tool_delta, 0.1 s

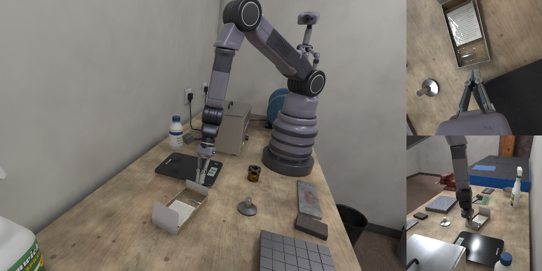R 17 367 553, -12 93 -35, -86 7 50, 0. Camera 422, 3 37 93, 100 -7 0

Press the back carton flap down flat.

R513500513500500500501
